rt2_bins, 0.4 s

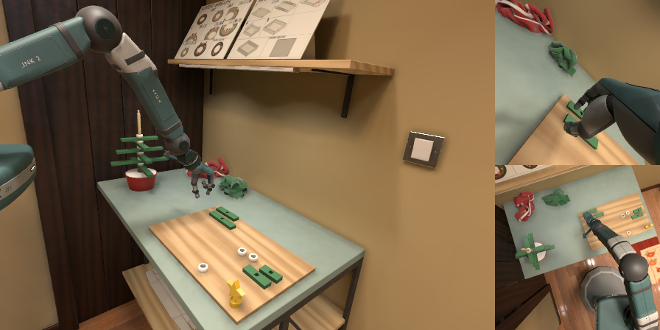R 610 255 102, 0 0 -100, 92 40 0, 18, tips 15 23 124, 15 70 125, 7 43 74. Base. Camera 413 -659 520, 35 88 -30, 93 -35 8

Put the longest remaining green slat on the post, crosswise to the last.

0 153 87 105 118 125 124 207 128 128 128 128 128 128 128 128 128 128 128 128
